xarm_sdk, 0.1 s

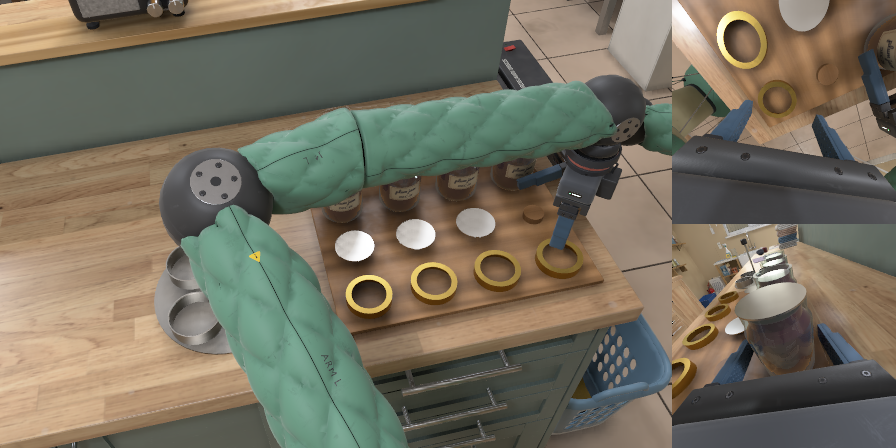R 818 -54 47, -2 97 -26, 100 2 0, 90. L 636 -61 94, 0 0 -100, 77 -64 0, 84. Camera 81 366 811, 65 -9 -75, -18 -98 -5
right.set_servo_cartesian([817.8, -54.0, 46.9, 179.5, -75.0, 91.8])
right.set_gripper_position(693)
left.set_servo_cartesian([635.9, -61.2, 94.4, -179.9, -0.3, 50.4])
left.set_gripper_position(651)

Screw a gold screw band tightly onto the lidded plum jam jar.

right.set_servo_cartesian([817.9, -52.8, 46.1, 179.7, -75.1, 91.6])
right.set_gripper_position(477)
left.set_servo_cartesian([624.3, -62.0, 59.9, -179.5, 0.0, 53.9])
